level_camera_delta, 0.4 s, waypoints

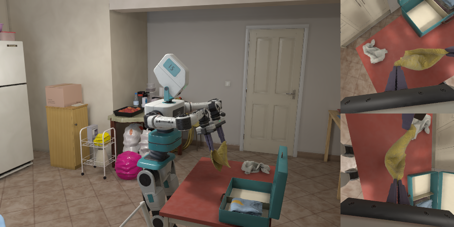R 284 661 1962, 28 95 -12, 78 -30 -54, 4. L 388 650 2114, 31 94 -13, -70 13 -70, 2. Base. Camera 895, 0 21 98, 100 0 0

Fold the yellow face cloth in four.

R505479501492484495496 L482486518488470499498 B500500500
